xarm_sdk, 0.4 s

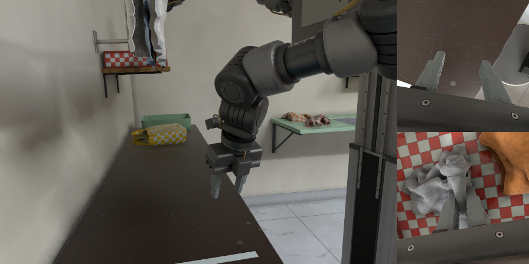R 651 -614 1248, 37 5 -93, -1 -100 -6, 11. L 456 169 901, 8 -36 -93, -97 -23 0, 50. Base. Camera 605 752 1162, -15 -97 -20, -99 16 -4
right.set_servo_cartesian([651.3, -613.8, 1248.3, -176.4, -21.3, -1.8])
right.set_gripper_position(88)
left.set_servo_cartesian([455.8, 169.1, 901.1, 180.0, -21.8, -76.8])
left.set_gripper_position(389)
base.move(0.0, 0.0, 0.0)

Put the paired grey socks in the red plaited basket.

right.set_servo_cartesian([650.8, -616.4, 1245.0, -176.1, -21.1, -2.1])
right.set_gripper_position(55)
left.set_servo_cartesian([455.4, 169.0, 901.3, 180.0, -21.8, -76.8])
base.move(0.1, 0.0, 0.0)
